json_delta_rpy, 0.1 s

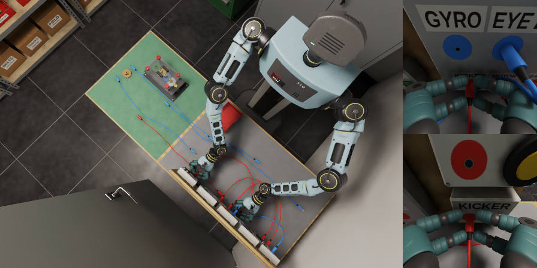R 654 -28 911, 88 1 -48, 1 -100 0, 17, tips 19 -18 108, 19 16 107, -19 12 107, -19 -12 106. L 655 281 918, 88 -1 -48, -1 -100 1, 7, tips 19 12 108, 19 -10 108, -19 -12 107, -19 12 107. Base. Camera 605 -25 2213, -11 -10 -99, -68 74 0

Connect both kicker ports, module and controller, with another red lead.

{"right": {"position": {"x": -6.1, "y": 0.0, "z": 1.9}, "grip": 0.19, "thumb": {"thumb_x": 0.0, "thumb_y": 1.4, "thumb_z": 0.4}, "index": {"index_x": 0.0, "index_y": -1.1, "index_z": -0.4}, "ring": {"ring_x": 0.0, "ring_y": -1.4, "ring_z": 0.9}}, "left": {"position": {"x": -6.1, "y": 0.3, "z": 3.3}, "grip": 0.15, "thumb": {"thumb_x": 0.0, "thumb_y": 0.9, "thumb_z": 0.1}, "middle": {"middle_x": 0.0, "middle_y": -1.2, "middle_z": 0.9}, "ring": {"ring_x": 0.0, "ring_y": 2.3, "ring_z": 0.3}}, "base": {"forward": 0.3, "left": 0.0, "turn_left": 0.0}}
